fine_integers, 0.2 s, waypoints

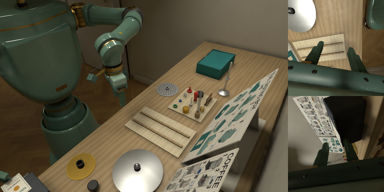R 456 -363 89, 86 47 -18, -21 0 -98, 36. L 551 70 202, 3 -1 -100, -94 33 -3, 60. Base. Camera 1023 -255 666, -55 54 -63, 73 68 -6
45601,-36270,8868,-15114,9967,-7012,3598,55070,6965,20206,-18095,25443,-328,5992,0,0,0

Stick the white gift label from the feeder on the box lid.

45553,-36266,8871,-15101,10009,-7038,3547,55096,6988,20179,-18098,25446,-327,5992,-4,-8,-2
